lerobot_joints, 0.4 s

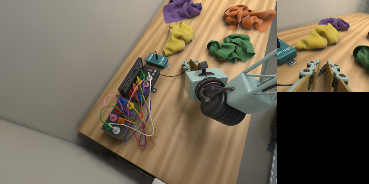R joints -39 70 77 -67 69 -36, 902 330 29, 46 -73 -50, -85 -53 0, 19. Torso joints 183. Base. Camera 822 807 615, 34 -36 -87, -87 -47 -14
{"j1.pos": -38.9, "j2.pos": 70.3, "j3.pos": 76.6, "j4.pos": -67.1, "j5.pos": 68.7, "j6.pos": -35.7, "grip.pos": 11, "t1.pos": 182.8, "forward.pos": 0.0, "left.pos": 0.0, "turn_left.pos": 0.0}

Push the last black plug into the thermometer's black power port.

{"j1.pos": -38.9, "j2.pos": 70.4, "j3.pos": 74.4, "j4.pos": -64.8, "j5.pos": 71.1, "j6.pos": -36.6, "grip.pos": 11, "t1.pos": 182.8, "forward.pos": 0.0, "left.pos": 0.2, "turn_left.pos": 0.0}
